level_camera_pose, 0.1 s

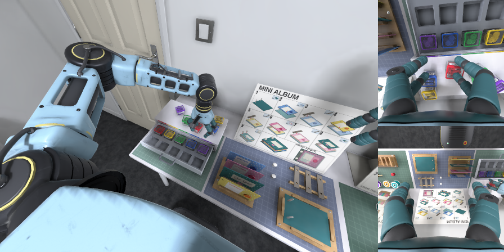R 334 171 96, 0 100 0, -89 0 45, 112, tips 19 -66 131, 19 66 131, -19 66 131, -19 -66 131. L 53 477 353, 0 100 0, -85 0 53, 48, tips 19 32 130, 19 -32 131, -19 -32 131, -19 33 131. Base. Head 27 52. Camera 1402, 0 79 61, 100 0 0
R583543274500600500411500545112t500500500i500500500m500500500r500500500 L513619338500600500415500553048t500500500i500500500m500500500r500500500 B500500500 E500500

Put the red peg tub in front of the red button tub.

L510619348500600500419500558049
